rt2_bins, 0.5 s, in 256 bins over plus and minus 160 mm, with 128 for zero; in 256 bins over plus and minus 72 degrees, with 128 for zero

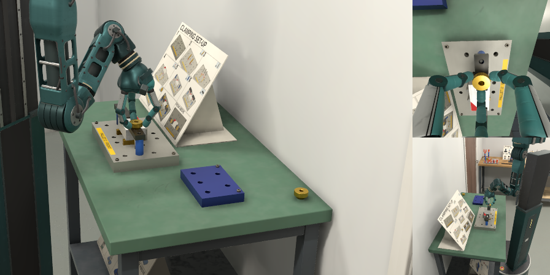R 138 245 111, 0 0 -100, -97 -25 0, 36, tips 0 -26 151, 23 13 151, -23 13 151. Base. Camera 1056 -1236 787, -40 83 -38, 90 44 3

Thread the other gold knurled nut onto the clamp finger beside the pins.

0 137 128 145 132 126 152 176 128 125 129 130 129 128 126 129 128 128 128 128
